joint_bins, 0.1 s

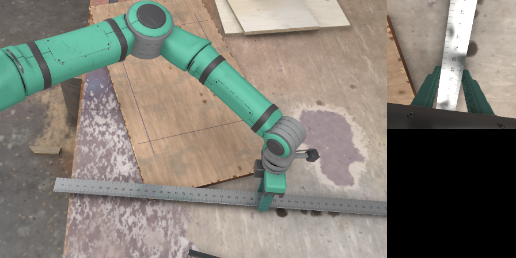R joints 52 88 108 81 90 73 -37, 89 -660 821, 4 1 -100, -99 11 -4, 42. Camera -576 -374 1923, 63 -8 -77, -7 -100 5

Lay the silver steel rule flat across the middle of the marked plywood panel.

128 130 127 129 127 129 128 63
